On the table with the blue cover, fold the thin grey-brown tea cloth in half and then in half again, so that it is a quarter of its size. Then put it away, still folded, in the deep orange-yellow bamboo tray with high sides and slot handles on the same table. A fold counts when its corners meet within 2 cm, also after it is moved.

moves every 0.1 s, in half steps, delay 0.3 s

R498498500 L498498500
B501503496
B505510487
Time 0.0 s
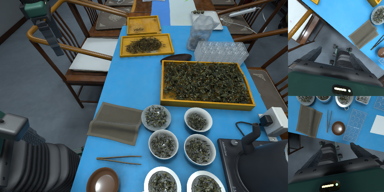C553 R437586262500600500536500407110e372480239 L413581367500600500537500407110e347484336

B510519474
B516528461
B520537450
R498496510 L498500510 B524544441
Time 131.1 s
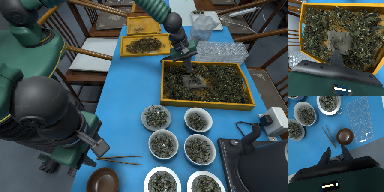C553 R458611276500600499473499404040e397494269 L550635385544590496410544506000e454536406

L487522493
L491518494
L494514499
L496508501
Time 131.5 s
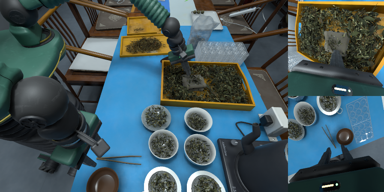C553 R458611276500600499473499404040e397494269 L548640383544590496410544506000e454536405

L496504499
L494504499
L494502501
L494500501
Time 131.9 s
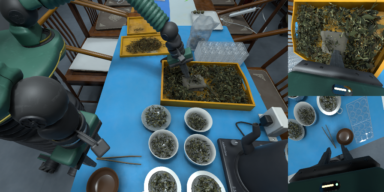C553 R458611276500600499473499404040e397494269 L547643383544590496410544506000e455538405

L492498500
L494496501
hold
hold
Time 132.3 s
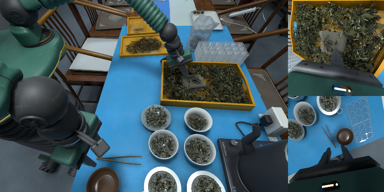C553 R458611276500600499473499404040e397494269 L546644383544590496410544506000e455537405

hold
hold
hold
hold
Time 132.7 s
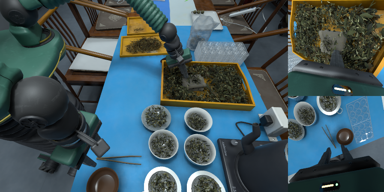C553 R458611276500600499473499404040e397494269 L546644384544590496410544506000e455537405

hold
hold
hold
hold
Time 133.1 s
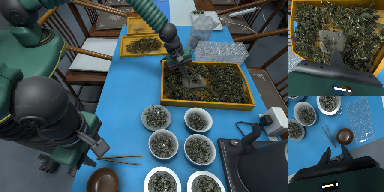C553 R458611276500600499473499404040e397494269 L546644384544590496410544506000e455537405

hold
hold
hold
hold
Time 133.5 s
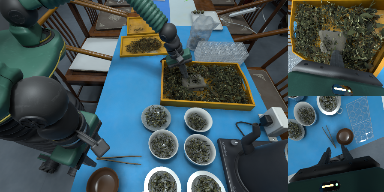C553 R458611276500600499473499404040e397494269 L546644384544590496410544506000e455537405

hold
hold
hold
L498498500
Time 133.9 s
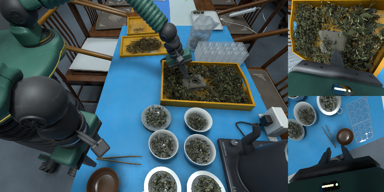C553 R458611276500600499473499404040e397494269 L546644384544590496410544506000e455537405

L498500500
L496500499
L494500499
L494498499
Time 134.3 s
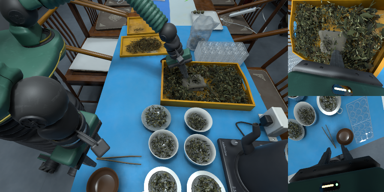C553 R458611276500600499473499404040e397494269 L546644384544590496410544506000e455538405

L494496499
L494496499
L494496501
hold
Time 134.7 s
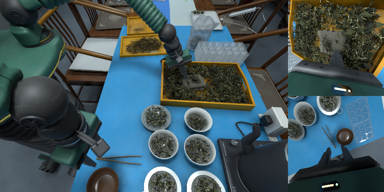C553 R458611276500600499473499404040e397494269 L545645384544590496410544506000e455537405

hold
hold
hold
hold
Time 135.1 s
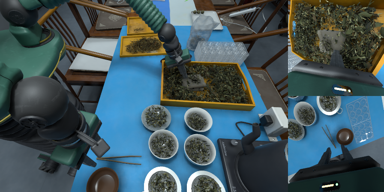C553 R458611276500600499473499404040e397494269 L545645384544590496410544506000e454537405

hold
hold
hold
hold
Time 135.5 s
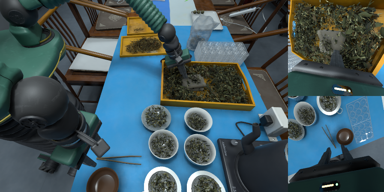C553 R458611276500600499473499404040e397494269 L545645384544590496410544506000e454537405

hold
hold
hold
hold
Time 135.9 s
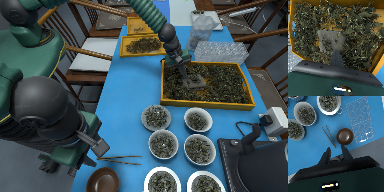C553 R458611276500600499473499404040e397494269 L545645384544590496410544506000e454537405

hold
hold
L500496498
L505496497
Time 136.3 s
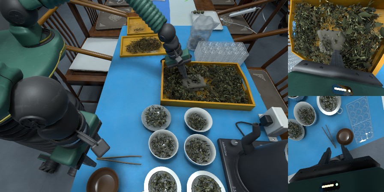C553 R458611276500600499473499404040e397494269 L545645384544590496410544506000e454537405

L507498495
L509498496
L509496496
L509496496
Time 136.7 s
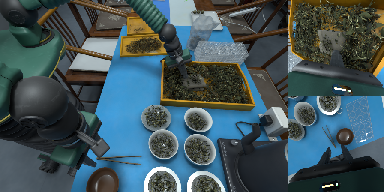C553 R458611276500600499473499404040e397494269 L546645384544590496410544506000e455538405

L509498498
L507498497
L505496497
hold
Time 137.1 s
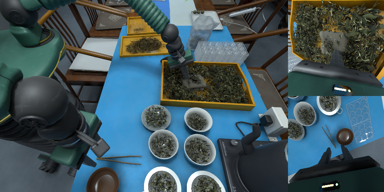C553 R458611276500600499473499404040e397494269 L548645383543590496410544506000e456540404

hold
hold
hold
hold
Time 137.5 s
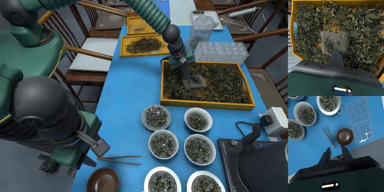C553 R458611276500600499473499404040e397494269 L549645383544590496410544506000e456541404

hold
hold
hold
hold
